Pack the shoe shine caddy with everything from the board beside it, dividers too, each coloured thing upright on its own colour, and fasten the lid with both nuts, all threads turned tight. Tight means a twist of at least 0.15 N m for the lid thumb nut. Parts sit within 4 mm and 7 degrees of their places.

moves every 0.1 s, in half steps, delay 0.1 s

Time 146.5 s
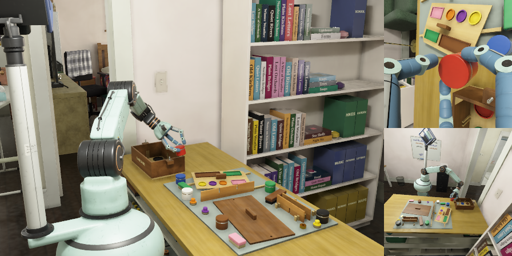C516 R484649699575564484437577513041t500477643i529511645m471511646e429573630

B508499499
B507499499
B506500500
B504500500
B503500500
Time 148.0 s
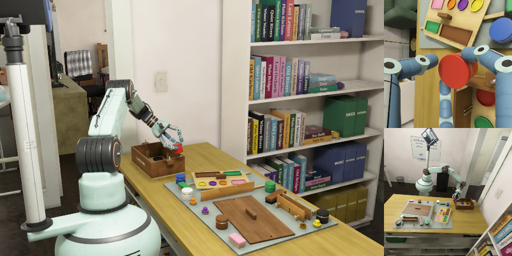C516 R481649707575564484438577513041t500477643i529511645m471511646e426573638

B510499500
B510500500
B510500500
B509500500
B508500500
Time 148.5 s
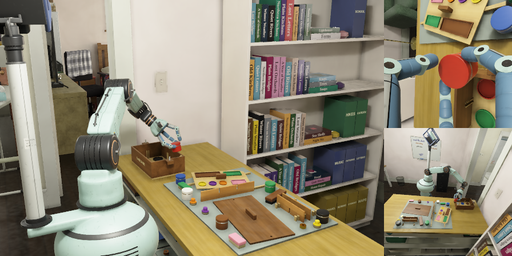C516 R479649712575564484438577513041t500477643i529511645m471511646e424573643

B508500499
B507500499
B505500500
B503499500
hold
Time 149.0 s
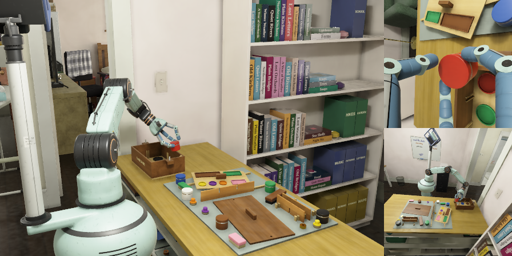C516 R477649715575564484438577513041t500477643i529511645m471511646e422573646

hold
B502500500
B504500500
B505500500
B507500500
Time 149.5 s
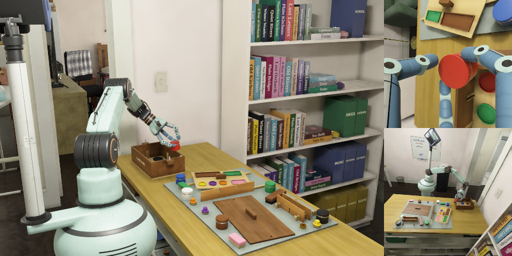C516 R477649716575564484438577513041t500477643i529511645m471511646e422573648

B508500500
B509500500
B509500500
B510500500
B510500500
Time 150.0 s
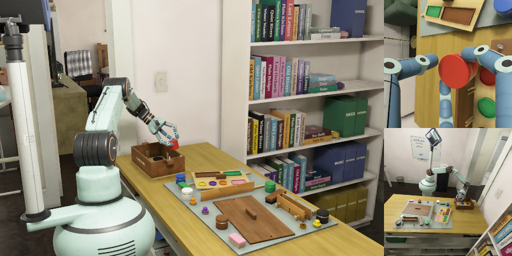C516 R475649721575564484438577513041t500477643i529511645m471511646e420573652

B510500500
B510499500
B509499500
B507500500
B506500500
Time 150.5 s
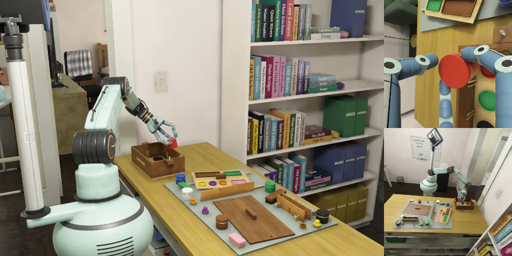C516 R473649725575564484438577513041t500477643i529511645m471511646e418573657

B505500500
hold
hold
hold
hold
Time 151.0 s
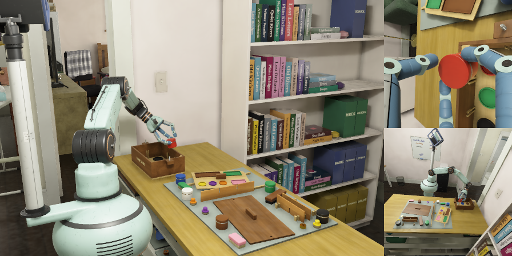C516 R473649726575564484438577513041t500477643i529511645m471511646e418573658

R492526501505500502500
R483554501509500505500
R485568500509498505500
R490572498508498503500
R498568496505500502500
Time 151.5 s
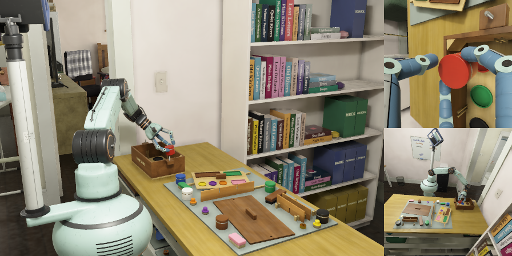C516 R470663726574567488436574518041t500477643i529511645m471511646e417577659

R505566496503500503500
R508558499
R507548497
R505528498
R502510499
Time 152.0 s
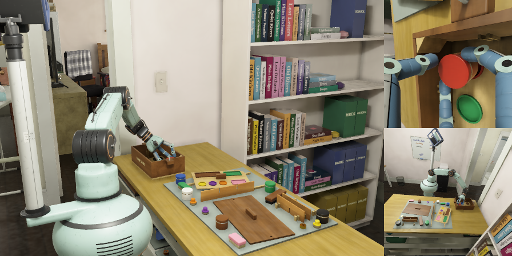C516 R472677726573568489435573519041t500477643i529511645m471511646e418585661

hold
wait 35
R501500502
R503502503499500503500
R503504503498500505500
R502506504
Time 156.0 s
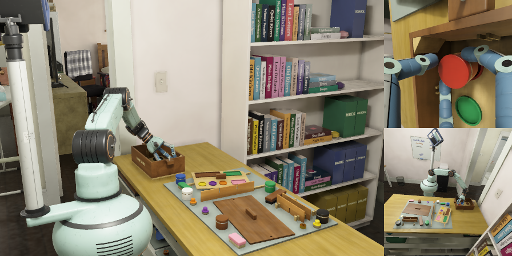C516 R472677726571569489433572518041t500477643i529511645m471511646e419586662

R501508502
R500508500
R500508500
R500508500
R500506500
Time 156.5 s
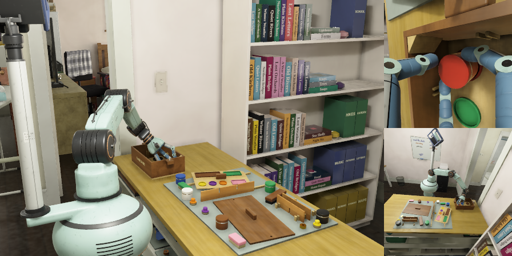C516 R472680726571569489433572518041t500477643i529511645m471511646e419588662

hold
hold
hold
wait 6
Ri486496495m515496495
Rt500498500i488497496m512497496
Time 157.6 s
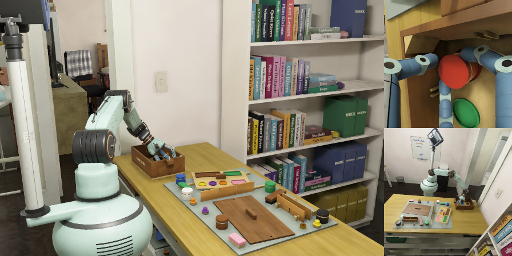C516 R472680726571569489433572518041t500477643i529511645m471511645e419588662

Rt500492502i495501499m505501499
Rt500486503i503506501m497506501
Rt500486503i506507501m495507501
Rt500491502i506508501m495507501
Ri503507501m497506501
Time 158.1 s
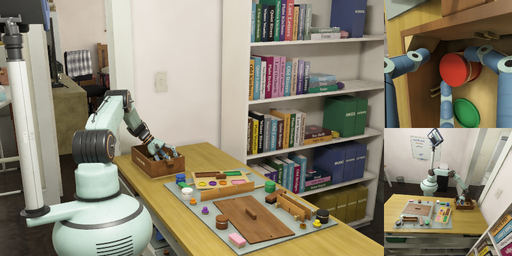C516 R472680726571569489433572518061t500462646i534518646m466518647e419588662

Ri501503500m499503500
hold
Ri499499500
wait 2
R494470501
R488436503
R489412500
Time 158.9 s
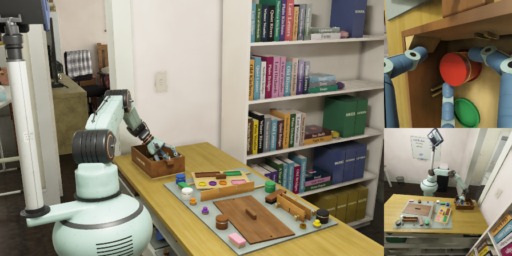C516 R471676727571569489433572518062t500461647i534520646m466520646e418583661

R499408492t500498500i502501500m499501500
R526428469498500501500
R557452446
R576480434498500501500
R584496428499498503500
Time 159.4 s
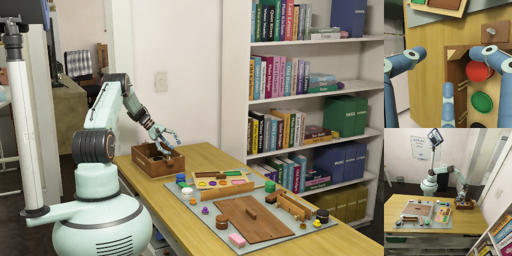C516 R478658719571569489433572518065t500459647i535520646m465521646e423565654

R583504426
R583504426498498501500
R582506429
R582506429500498500500
R584506428
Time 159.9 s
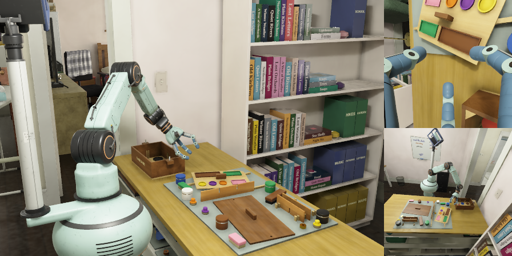C516 R501659699571570490431571515065t500459647i535520646m465521646e435555645

R584504428498498501500
R584506428498498501500
R584506428
R582506429501498502500
R584504428
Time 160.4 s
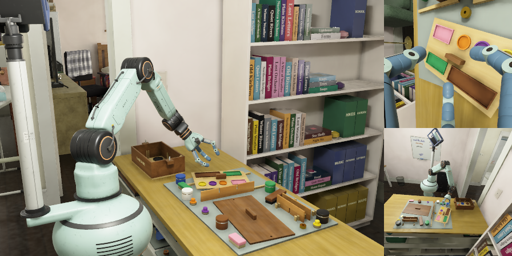C516 R527660677570571491430570514065t500459647i535520646m465521646e448551637

R584504428498498501500
R582506429498498501500
R584506428498498501500
R582506429500498500500
R584506428500498500500
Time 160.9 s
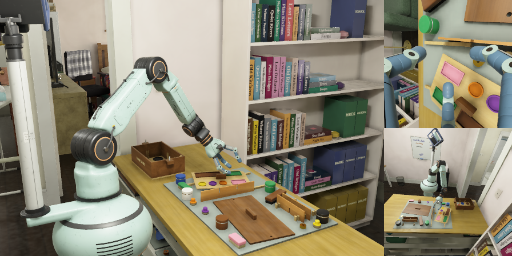C516 R549662657569572492429570512066t500459647i535520646m465521646e462551627

R584504428500496500500
R586506427
R586506427500498500500
R583504430500498500500
R583504430
